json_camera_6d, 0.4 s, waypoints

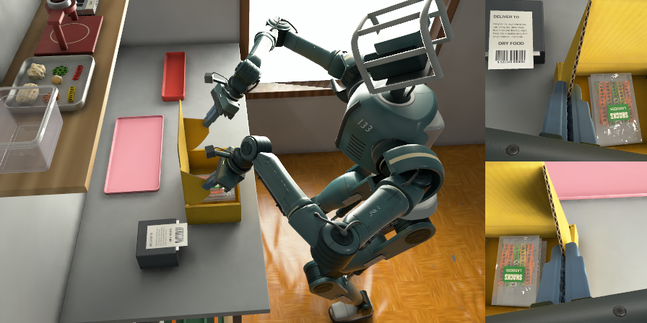R -113 -123 1337, -61 65 45, -29 -71 64, 2. L -96 63 1175, -62 45 64, 15 -73 67, 2. Base. Camera 1117, 0 -67 -74
{"right": {"position": [-0.113, -0.123, 1.337], "rotation": [-0.739, -0.261, -0.621, -0.288, -0.711, 0.641], "gripper": 0.002}, "left": {"position": [-0.096, 0.063, 1.175], "rotation": [-0.768, -0.512, -0.384, 0.154, -0.730, 0.666], "gripper": 0.002}, "base": [0.000, 0.000, 0.000]}

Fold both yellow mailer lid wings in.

{"right": {"position": [-0.093, -0.099, 1.334], "rotation": [-0.665, -0.489, -0.564, -0.037, -0.733, 0.679], "gripper": 0.000}, "left": {"position": [-0.080, 0.056, 1.200], "rotation": [-0.670, -0.438, -0.600, -0.105, -0.743, 0.661], "gripper": 0.000}, "base": [0.000, 0.000, 0.000]}
